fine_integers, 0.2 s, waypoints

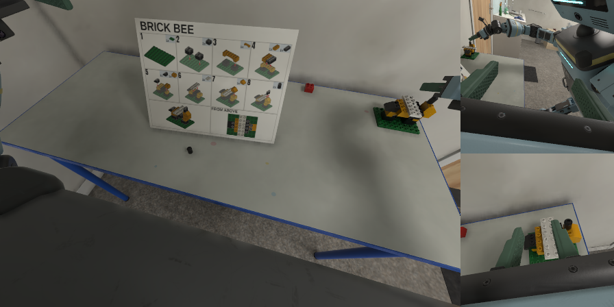R 742 -423 154, 84 2 -55, 3 -100 0, 41. L 377 323 370, -13 -99 -7, -99 13 0, 110. Base. Camera 209 18 452, 52 14 -84, 26 -97 0
74231,-42292,15363,-27530,-420,-14897,4122,37672,32339,37046,11542,-13239,10821,11000,0,0,0

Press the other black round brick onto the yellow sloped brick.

65767,-30071,14363,-27194,-1323,-14745,4122,37692,32272,36964,11550,-13241,10816,11000,22,38,3
